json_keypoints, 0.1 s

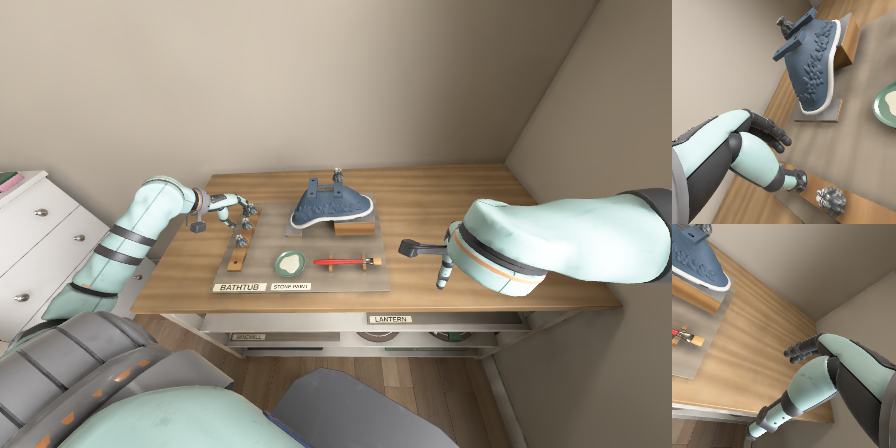R 404 -19 229, 0 0 -100, 100 0 0, 81, tips 13 -10 103, 18 89 104, 3 90 105. L 382 504 127, 10 2 -100, -98 16 -9, 35, tips 12 -16 105, 18 -63 105, 3 -64 106. Base. Head 27 42. Camera 134 40 581, 57 34 -75, 45 -89 -6
{"right": {"points": [404.2, -19.3, 348.6, 353.6, -19.5, 228.8, 454.2, -19.4, 228.5], "thumb": [12.6, -10.3, 103.3], "index": [17.8, 89.0, 104.3], "middle": [3.4, 89.6, 105.3]}, "left": {"points": [370.3, 501.9, 246.0, 355.2, 508.2, 124.0, 408.8, 499.6, 129.2], "thumb": [12.2, -16.2, 104.8], "index": [17.7, -63.1, 105.4], "middle": [3.0, -63.5, 105.9]}, "base": [0.0, 0.0, 0.000], "head": [0.472, 0.734]}

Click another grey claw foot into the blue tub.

{"right": {"points": [404.1, -19.4, 348.6, 353.7, -19.5, 228.6, 454.3, -19.4, 228.5]}, "left": {"points": [350.7, 519.7, 214.1, 334.7, 526.4, 92.2, 388.9, 517.9, 97.0], "thumb": [12.4, -16.0, 104.8], "middle": [3.0, -63.6, 105.9]}, "base": [0.1, -0.1, 0.000], "head": [0.470, 0.734]}
